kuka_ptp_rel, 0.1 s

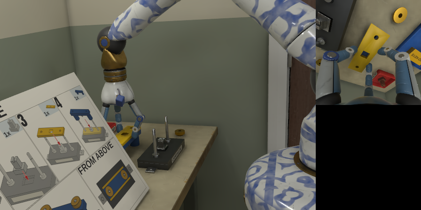R joints 27 45 19 83 -16 56 -4, 581 -138 55, 0 1 -100, 100 0 0, 52, tips 0 -37 147, 27 18 146, -27 18 146. Torso joints 504. Base. Camera 153 714 408, 33 -90 -29, -94 -33 -7

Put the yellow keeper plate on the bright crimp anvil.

PTP_REL {A1 -0.03, A2 -0.12, A3 0.02, A4 0.03, A5 0.03, A6 0.08, A7 0.03}
GRIP(32.0)
SET_index({index_x 0.9, index_y -0.3, index_z 0.2})
SET_middle({middle_x -1.1, middle_y -0.3, middle_z 0.3})
